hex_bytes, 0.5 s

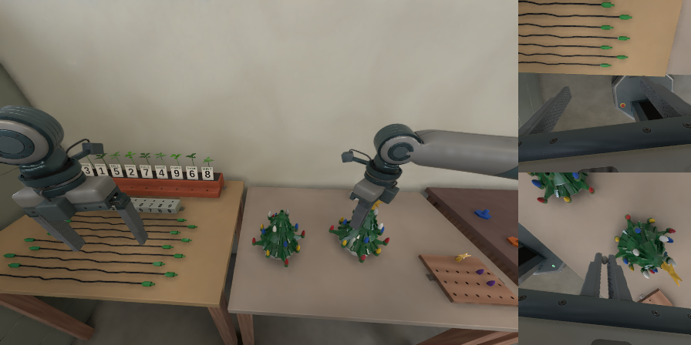R 292 421 335, 1 100 0, 81 0 59, 12. L -343 358 235, 0 100 0, 99 0 12, 128. Base. Camera 1372, 0 58 82, 100 0 0

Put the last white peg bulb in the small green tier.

C9640486C8077F7634EAB7FF7FC801800800800000800800800
